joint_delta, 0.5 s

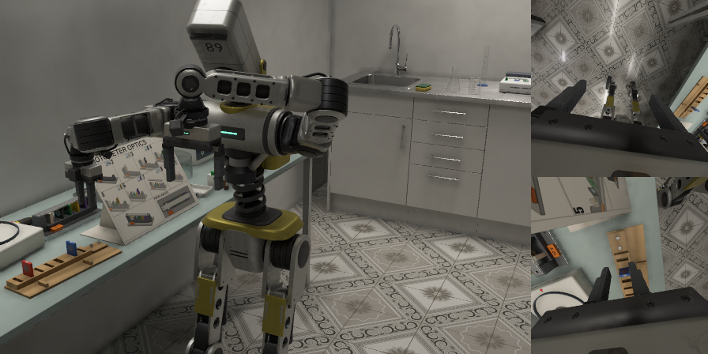R joints 95 0 104 133 96 76 -128, 171 -459 970, 0 0 -100, 8 100 0, 32. L joints 124 29 -101 86 -61 98 -124, 449 126 1216, 0 0 -100, 0 -100 0, 110. Torso joints 472. Base. Camera 1479 832 1639, -84 -44 -32, -46 89 0

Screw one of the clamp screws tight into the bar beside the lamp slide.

R406529645439657447489500 B500500500
